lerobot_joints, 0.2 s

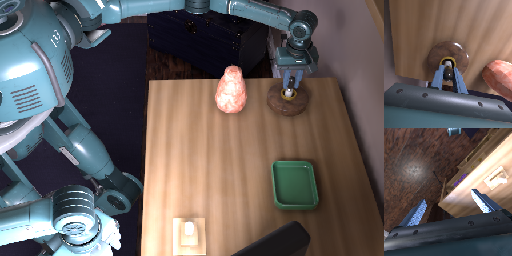R joints 105 51 -93 94 -80 98 -136, 482 -267 973, 0 0 -100, 0 100 0, 110. L joints 81 55 -80 51 84 -89 121, 538 518 839, 0 0 -100, -82 -58 0, 21. Torso joints 308. Base. Camera 841 -493 1823, -35 55 -76, 84 54 0
{"right_j1.pos": 105.1, "right_j2.pos": 51.0, "right_j3.pos": -93.3, "right_j4.pos": 94.1, "right_j5.pos": -79.8, "right_j6.pos": 97.8, "right_j7.pos": -136.5, "right_grip.pos": 100, "left_j1.pos": 80.8, "left_j2.pos": 55.5, "left_j3.pos": -79.8, "left_j4.pos": 51.1, "left_j5.pos": 84.3, "left_j6.pos": -88.6, "left_j7.pos": 120.6, "left_grip.pos": 19, "t1.pos": 307.8, "forward.pos": 0.0, "left.pos": 0.0, "turn_left.pos": 0.0}

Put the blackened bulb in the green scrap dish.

{"right_j1.pos": 105.2, "right_j2.pos": 51.0, "right_j3.pos": -93.2, "right_j4.pos": 94.1, "right_j5.pos": -79.8, "right_j6.pos": 97.9, "right_j7.pos": -136.5, "right_grip.pos": 100, "left_j1.pos": 81.5, "left_j2.pos": 55.1, "left_j3.pos": -80.7, "left_j4.pos": 50.7, "left_j5.pos": 84.4, "left_j6.pos": -89.0, "left_j7.pos": 148.0, "left_grip.pos": 12, "t1.pos": 306.9, "forward.pos": 0.0, "left.pos": 0.0, "turn_left.pos": 0.0}
